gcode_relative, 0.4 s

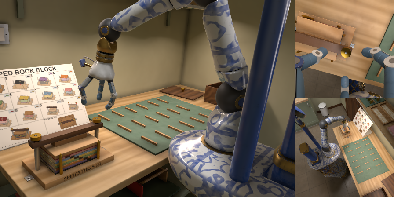R 441 258 208, 13 8 -99, -24 -96 -11, 77, tips 0 -47 146, 40 23 146, -40 24 146. Base. Camera -265 772 508, 64 -71 -31, -72 -69 8

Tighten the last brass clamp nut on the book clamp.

G91 G1 X-0.2 Y0.5 Z45.5 A8.1 B-11.8 C-0.8 S80.1
